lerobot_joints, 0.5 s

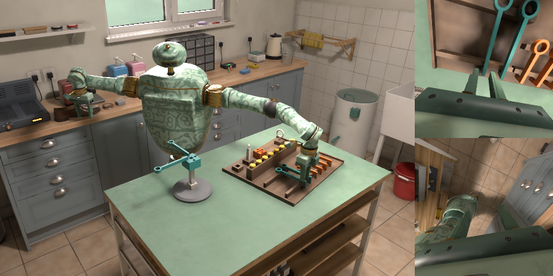R joints 140 89 -102 128 165 -143 98, 336 -392 185, -2 0 -100, 1 -100 0, 60. L joints 101 81 -89 47 125 -111 -113, 395 728 66, 0 0 -100, -90 43 0, 24. Torso joints 252. Base. Camera 1688 721 904, -84 -28 -47, -31 95 -1
{"right_j1.pos": 140.3, "right_j2.pos": 88.8, "right_j3.pos": -102.3, "right_j4.pos": 128.1, "right_j5.pos": 165.0, "right_j6.pos": -143.3, "right_j7.pos": 98.3, "right_grip.pos": 54, "left_j1.pos": 101.3, "left_j2.pos": 80.7, "left_j3.pos": -88.6, "left_j4.pos": 47.2, "left_j5.pos": 125.3, "left_j6.pos": -110.8, "left_j7.pos": -113.3, "left_grip.pos": 22, "t1.pos": 251.7, "forward.pos": 0.0, "left.pos": 0.0, "turn_left.pos": 0.0}

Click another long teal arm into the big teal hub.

{"right_j1.pos": 140.3, "right_j2.pos": 88.7, "right_j3.pos": -102.4, "right_j4.pos": 128.1, "right_j5.pos": 165.0, "right_j6.pos": -143.3, "right_j7.pos": 98.3, "right_grip.pos": 54, "left_j1.pos": 98.2, "left_j2.pos": 80.8, "left_j3.pos": -89.2, "left_j4.pos": 47.4, "left_j5.pos": 125.1, "left_j6.pos": -106.4, "left_j7.pos": -115.5, "left_grip.pos": 0, "t1.pos": 251.6, "forward.pos": 0.1, "left.pos": 0.0, "turn_left.pos": 0.0}
